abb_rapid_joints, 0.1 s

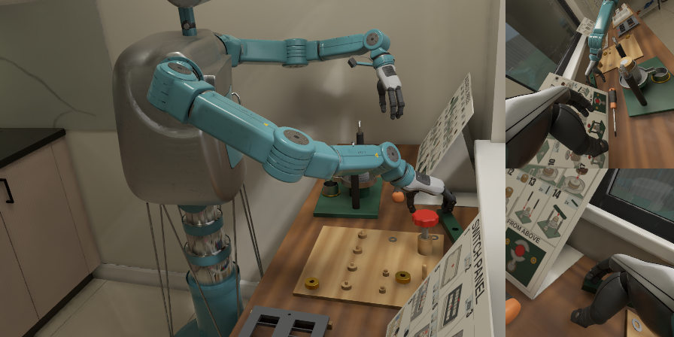R joints 66 24 -85 66 34 -38 79, 639 -118 30, 9 32 -94, 99 -15 5, 63, tips 15 8 124, 24 85 126, 7 86 125. L joints 78 36 -65 68 97 -71 -46, 587 190 203, 0 0 -100, -33 94 0, 58, tips 15 -10 125, 24 -83 125, 7 -83 126. Torso joints 338. Base. Camera 379 -1303 680, -14 91 -39, 99 10 -12
T_ROB_R: MoveAbsJ [66.1,24.5,-84.7,65.7,34.2,-37.9,78.7], vmax, fine, tool0;
T_ROB_R: g_MoveTo 62.6;
T_ROB_R: Set_thumb [14.6,7.9,124.4];
T_ROB_R: Set_index [24.2,85.1,125.6];
T_ROB_R: Set_middle [6.9,86.0,125.2];
T_ROB_L: MoveAbsJ [78.1,35.9,-64.8,67.6,97.1,-70.9,-46.1], vmax, fine, tool0;
T_ROB_L: g_MoveTo 57.7;
T_ROB_L: Set_thumb [15.4,-10.2,124.6];
T_ROB_L: Set_index [23.8,-82.7,125.2];
T_ROB_L: Set_middle [6.6,-82.9,125.6];
Set_torso [338.2];
Set_base [0.0,0.0,0.0];

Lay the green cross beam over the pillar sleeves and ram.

T_ROB_R: MoveAbsJ [66.5,23.2,-85.6,65.6,37.6,-37.0,75.0], vmax, fine, tool0;
T_ROB_R: g_MoveTo 61.4;
T_ROB_R: Set_thumb [14.7,8.0,124.4];
T_ROB_R: Set_index [24.2,85.3,125.6];
T_ROB_R: Set_middle [7.7,83.5,125.2];
T_ROB_L: MoveAbsJ [78.1,35.9,-64.7,67.5,97.1,-70.9,-46.2], vmax, fine, tool0;
T_ROB_L: g_MoveTo 58.1;
T_ROB_L: Set_thumb [15.2,-9.9,124.6];
T_ROB_L: Set_index [23.7,-82.3,125.2];
T_ROB_L: Set_middle [6.5,-83.1,125.7];
Set_base [-0.2,-0.2,0.0];
